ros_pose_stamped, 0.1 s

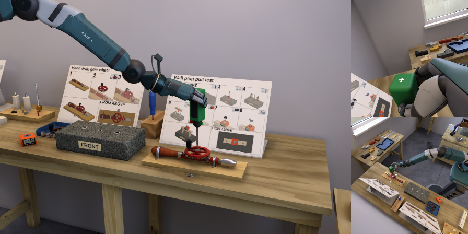R 802 380 246, 32 76 -57, 92 -40 -2, 35, tips 11 24 123, 21 73 126, 5 75 127. Base. Camera 1123 -690 557, -33 89 -32, 94 35 0
pose: {position: {x: 0.8023, y: 0.3797, z: 0.2458}, orientation: {x: -0.743, y: -0.481, z: -0.383, w: 0.264}}
gripper: {position: 0.0354}
thumb: {thumb_x: 0.0107, thumb_y: 0.0239, thumb_z: 0.1225}
index: {index_x: 0.0208, index_y: 0.0732, index_z: 0.1260}
middle: {middle_x: 0.0050, middle_y: 0.0754, middle_z: 0.1265}
base: {forward: 0.0000, left: 0.0000, turn_left: 0.000}

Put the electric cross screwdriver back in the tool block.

pose: {position: {x: 0.7998, y: 0.3824, z: 0.2461}, orientation: {x: -0.744, y: -0.482, z: -0.379, w: 0.265}}
gripper: {position: 0.0204}
thumb: {thumb_x: 0.0207, thumb_y: 0.0529, thumb_z: 0.1135}
index: {index_x: 0.0201, index_y: 0.0475, index_z: 0.1176}
middle: {middle_x: 0.0046, middle_y: 0.0590, middle_z: 0.1205}
